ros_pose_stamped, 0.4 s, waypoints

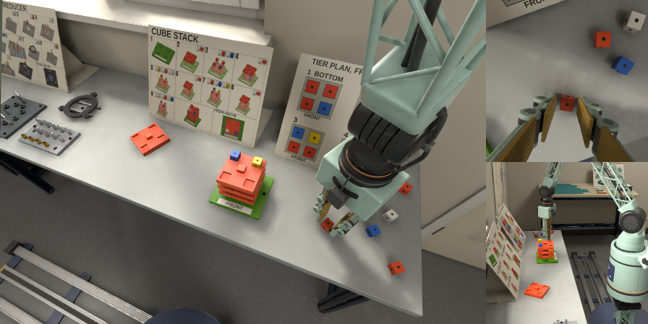R 536 -301 38, 0 0 -100, -50 -87 0, 37. Camera 247 -213 619, 53 26 -81, 38 -92 -4
pose: {position: {x: 0.5364, y: -0.3006, z: 0.0380}, orientation: {x: -0.966, y: 0.258, z: 0.001, w: 0.002}}
gripper: {position: 0.0366}

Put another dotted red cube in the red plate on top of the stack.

pose: {position: {x: 0.5365, y: -0.3006, z: 0.0340}, orientation: {x: -0.967, y: 0.257, z: -0.001, w: 0.000}}
gripper: {position: 0.0136}
